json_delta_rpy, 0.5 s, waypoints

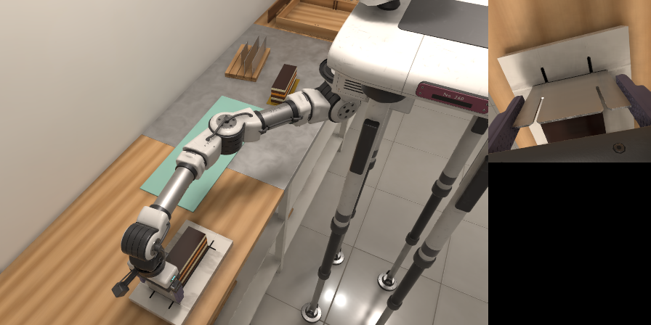R 440 656 70, 0 0 -100, 100 0 0, 100. Base. Camera 46 905 984, 33 -58 -74, -88 -47 -2

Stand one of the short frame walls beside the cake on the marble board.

{"arm": {"position": {"x": 0.1, "y": 0.1, "z": -4.9}, "grip": 1.00}}
